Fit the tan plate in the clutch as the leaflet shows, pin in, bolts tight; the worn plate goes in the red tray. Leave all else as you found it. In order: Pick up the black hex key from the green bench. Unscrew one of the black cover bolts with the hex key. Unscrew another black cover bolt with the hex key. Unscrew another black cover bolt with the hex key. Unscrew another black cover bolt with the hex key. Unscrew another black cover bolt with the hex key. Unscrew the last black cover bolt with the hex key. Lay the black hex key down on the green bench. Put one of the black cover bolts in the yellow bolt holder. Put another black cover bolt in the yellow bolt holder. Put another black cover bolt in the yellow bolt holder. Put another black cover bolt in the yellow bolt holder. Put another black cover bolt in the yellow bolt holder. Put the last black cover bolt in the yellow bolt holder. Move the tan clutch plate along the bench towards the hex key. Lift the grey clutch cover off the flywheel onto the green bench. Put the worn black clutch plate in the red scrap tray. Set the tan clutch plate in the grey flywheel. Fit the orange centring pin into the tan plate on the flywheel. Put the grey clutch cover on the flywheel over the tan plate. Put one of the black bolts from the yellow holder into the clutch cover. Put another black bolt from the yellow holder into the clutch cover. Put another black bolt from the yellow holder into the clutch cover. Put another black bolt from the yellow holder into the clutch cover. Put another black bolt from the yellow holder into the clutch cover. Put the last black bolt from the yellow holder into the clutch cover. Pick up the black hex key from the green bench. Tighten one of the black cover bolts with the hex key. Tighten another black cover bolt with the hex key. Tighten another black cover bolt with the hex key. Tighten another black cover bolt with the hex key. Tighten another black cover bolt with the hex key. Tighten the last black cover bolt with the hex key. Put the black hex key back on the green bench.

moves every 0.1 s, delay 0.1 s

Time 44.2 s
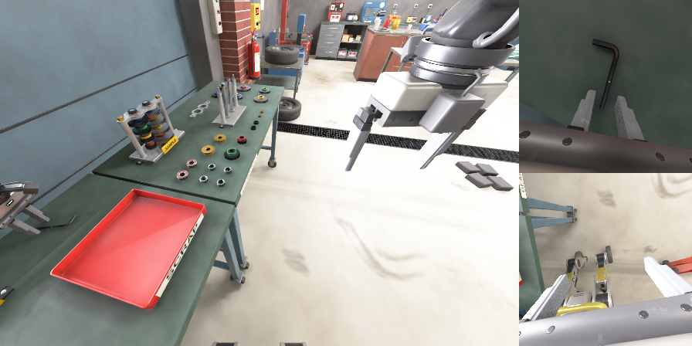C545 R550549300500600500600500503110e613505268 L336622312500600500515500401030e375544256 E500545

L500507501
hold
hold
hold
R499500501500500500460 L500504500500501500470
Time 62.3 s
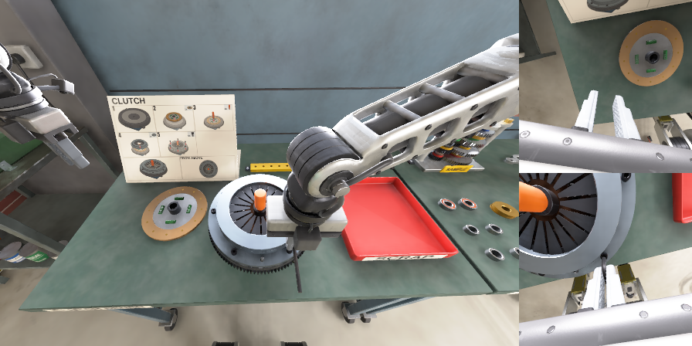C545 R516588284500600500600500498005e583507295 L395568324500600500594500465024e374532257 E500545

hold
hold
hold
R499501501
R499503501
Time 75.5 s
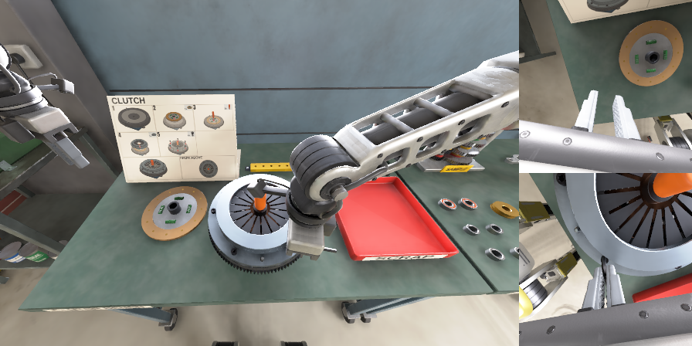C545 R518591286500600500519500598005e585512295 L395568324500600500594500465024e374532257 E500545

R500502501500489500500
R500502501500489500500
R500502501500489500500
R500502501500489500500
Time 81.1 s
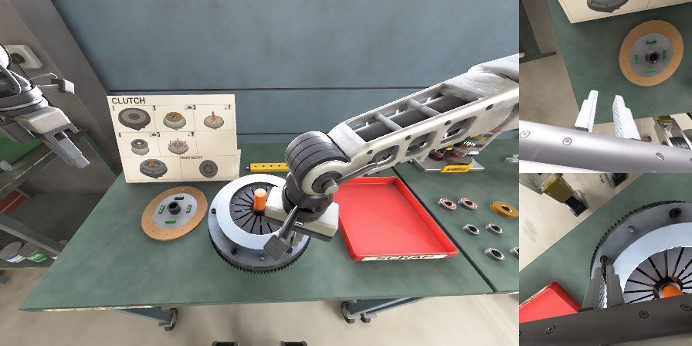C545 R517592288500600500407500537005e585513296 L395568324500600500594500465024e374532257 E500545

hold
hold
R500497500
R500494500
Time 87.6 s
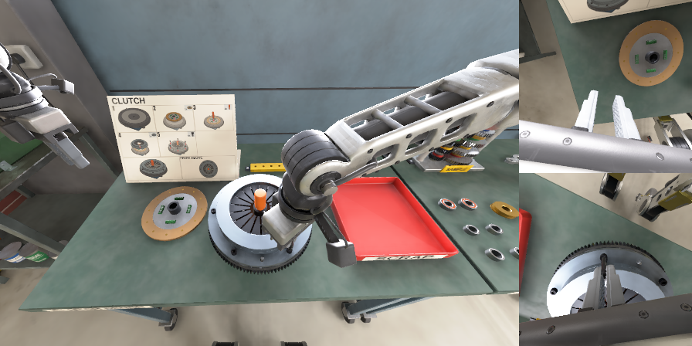C545 R515590288499600502412500453005e583513296 L395568324500600500594500465024e374532257 E500545

R504501501500549500500
R504501500500549500500e501497499
R504501500500549500500e500496499
R503500500500549500500e500497499
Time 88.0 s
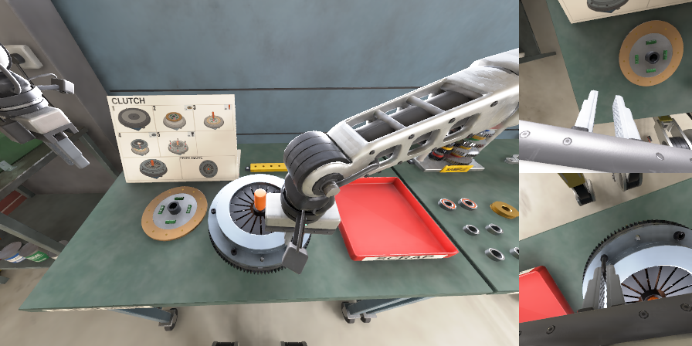C545 R517591288501600502403500525005e584512296 L395568324500600500594500465024e374532257 E500545

R503501499500549500500
R503501498500546500500
R502500498500529500500
hold
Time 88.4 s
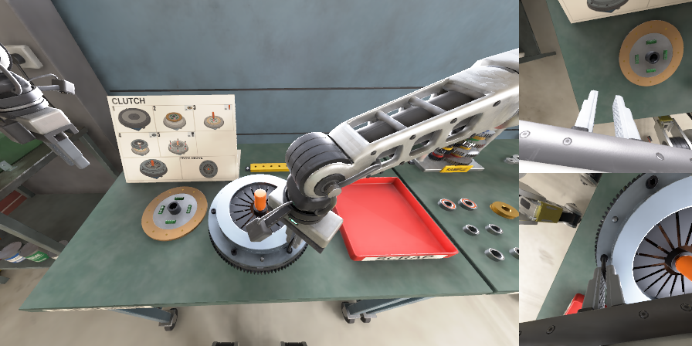C545 R518591287502600501436500577005e584512296 L395568324500600500594500465024e374532257 E500545

hold
hold
R500503500
R500504500
R500503501500496500500
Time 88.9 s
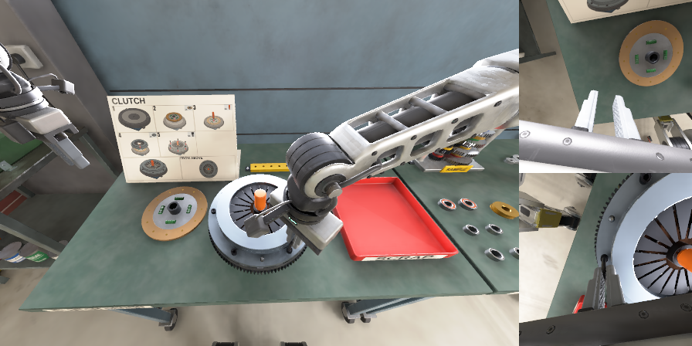C545 R518592287502600501437500577005e584512296 L395568324500600500594500465024e374532257 E500545

R499502501500491500500
R499502501501489500500
R499502501501489500500
R500502501500491500500e498499500
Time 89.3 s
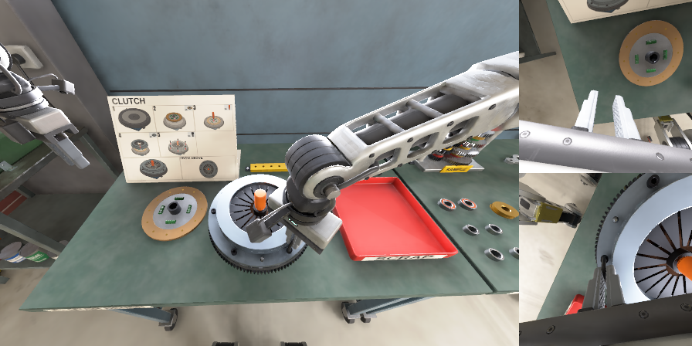C545 R518592287502600502429500570005e584513296 L395568324500600500594500465024e374532257 E500545

R500502501500494500500
R500502500500496499500
R500502500500496499500
R500502500500496500500
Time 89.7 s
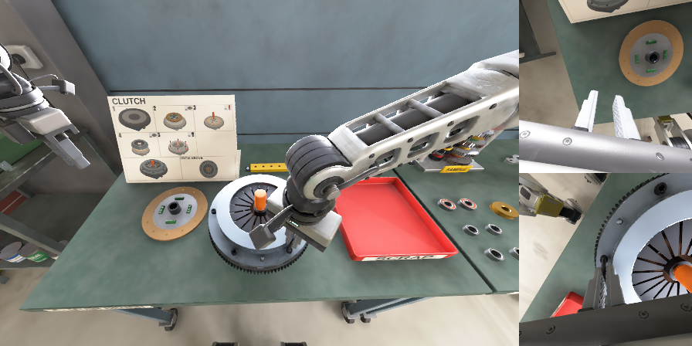C545 R517592288501600502422500563005e584512296 L395569324500600500594500465024e374532257 E500545

R500502500500495500500
R500502500500493500500
R500502500500490500500
R500502500500488500500
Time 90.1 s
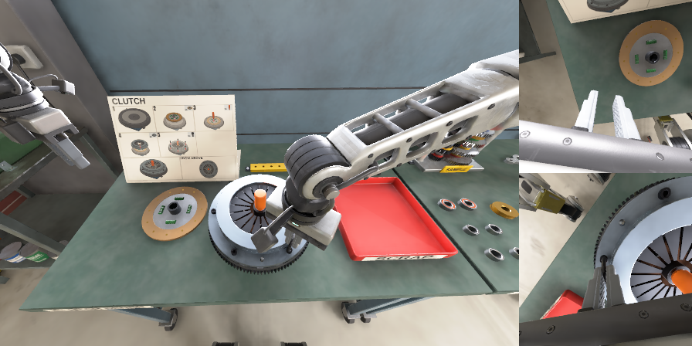C545 R517592288501600502417500555005e584513296 L395569324500600500594500465024e374532257 E500545

R500502500500488499500
R500502500500489499500
R500502500500488500500
R500502500500488500500
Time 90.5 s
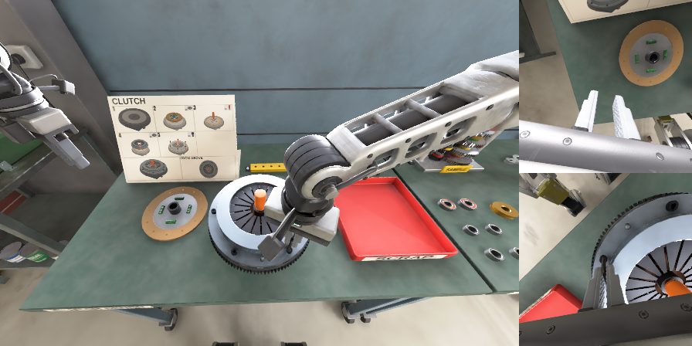C545 R517592288501600503408500540005e584513296 L395569324500600500594500465024e374532257 E500545

R500502500500488499500
R500502500500488499500
R500502500500489500500
R501502500500489500500e499497499
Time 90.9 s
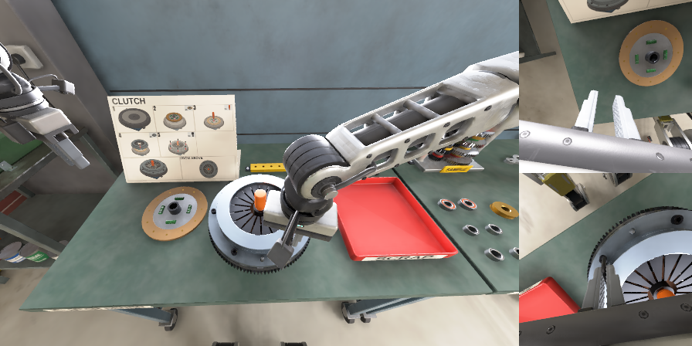C545 R516592288500600503403500523005e584513296 L395569324500600500594500465024e374532257 E500545

R501502500500488499500
R500502500500488499500
R500502500500488500500
R500502500500488500500
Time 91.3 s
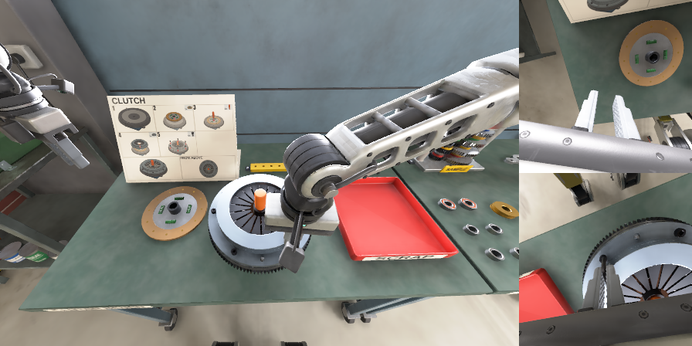C545 R516591288500600503400500509005e583512296 L395568324500600500594500465024e374532257 E500545

R500502500500488499500
R500502499500488499500
R500502499500488500500
R500502499500488500500
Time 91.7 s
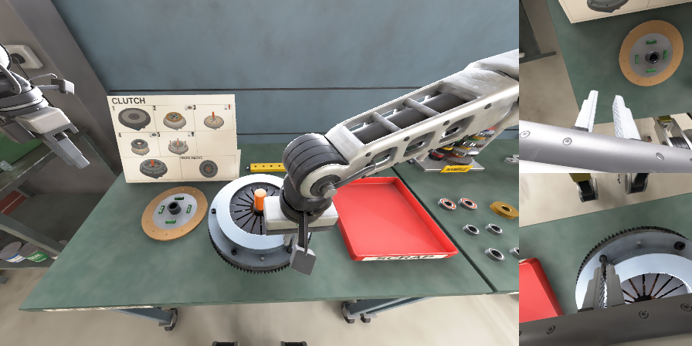C545 R516591288499600503401500489005e583513296 L395568324500600500594500465024e374532257 E500545

R500502500500489499500
R500502500500489499500
R500502500500488500500
R500502499500488500500
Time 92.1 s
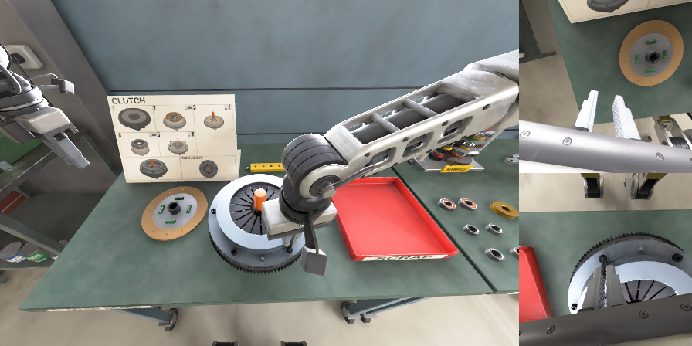C545 R515591288499600502404500473005e583513297 L395568324500600500594500465024e374532257 E500545

R500502499500488500500
R500502499500488500500
R500502499500488500500
R500502499500488500500
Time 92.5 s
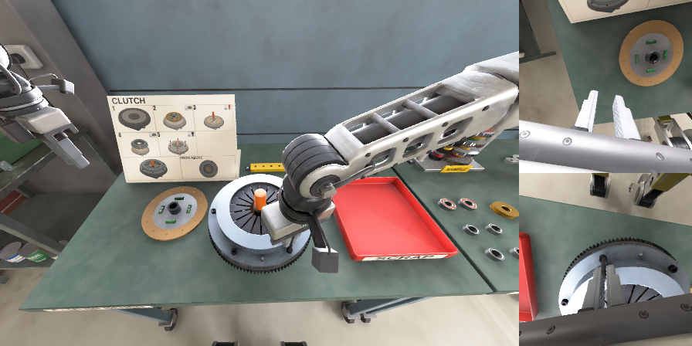C545 R515591288498600502410499456005e583514297 L395568324500600500594500465024e374532257 E500545

R500502500500490500500
R501502500500497499500
R501502500501504499500e498498501
R501502500501504500500
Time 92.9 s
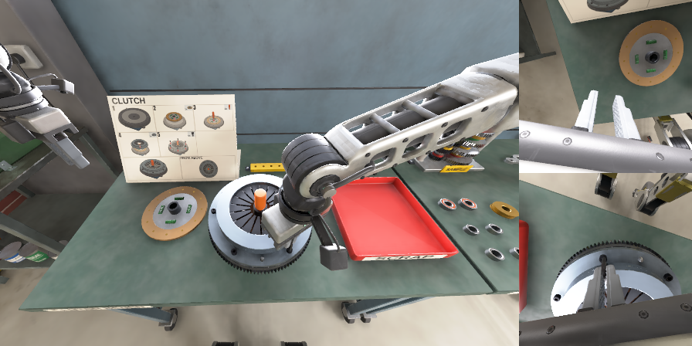C545 R515591288499600502414500449005e583514297 L395568324500600500594500465024e374531257 E500545

hold
hold
R500498500
R501494500500504500500
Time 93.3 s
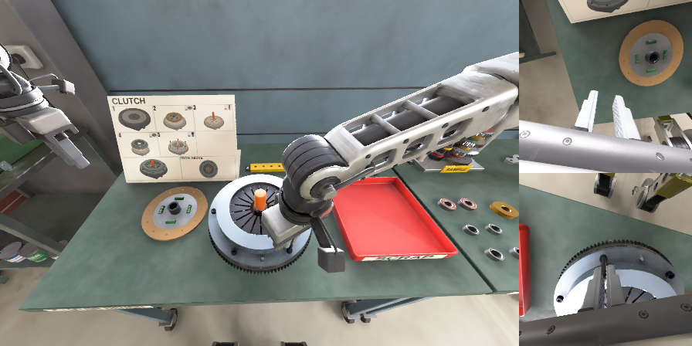C545 R515592288499600502413500451005e583513297 L395568324500600500594500465024e374532257 E500545

R502495501502521501500
R503499501504539501500e497492498
R503500501503547500500
R503500500502548500500
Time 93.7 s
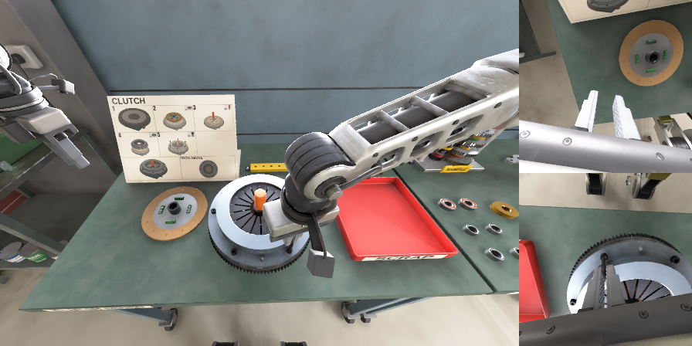C545 R516590288500600506401500489005e583511296 L395568324500600500594500465024e374532257 E500545

R504501499501549500500
R504501499500549500500
R503501498500549500500e497497501
R502501497500549500500
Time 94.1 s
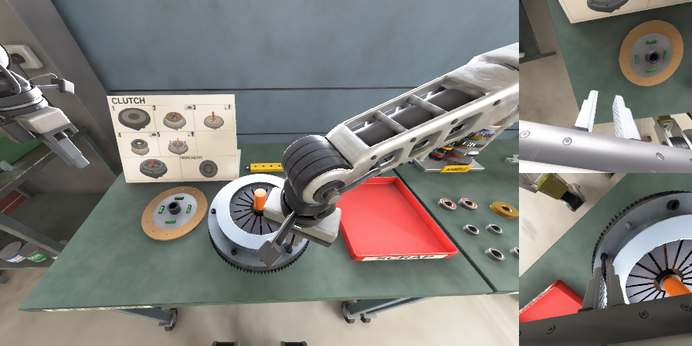C545 R517590288504600506419500559005e581510296 L395568324500600500594500465024e374531257 E500545

R502501497500549500500
R502501497500546500500
R501500498500529500500
R500500500500510500500
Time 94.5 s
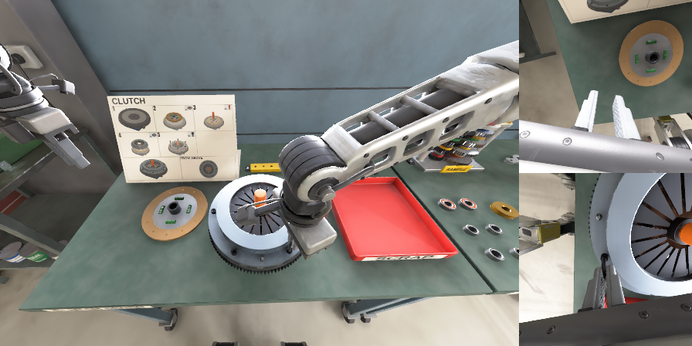C545 R518591286507600502469500595005e581511297 L395568324500600500594500465024e374532257 E500545

hold
R500500500
hold
R500502500
R500504500500499500500e497498500
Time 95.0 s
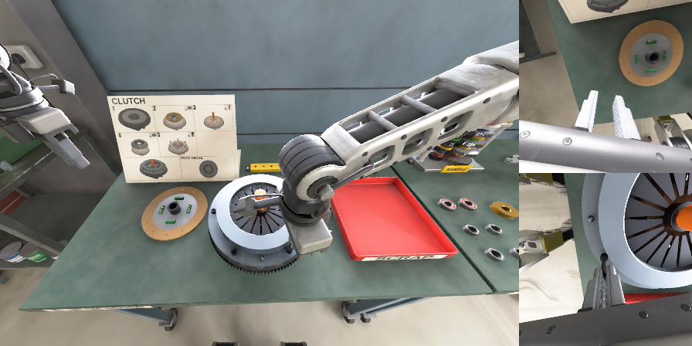C545 R518591286507600501478500598005e581511297 L395568324500600500594500465024e374532257 E500545

R499503500500495500500e496497500
R499502501500491500500e499501501
R500503501500489500500
R500503501500489500500
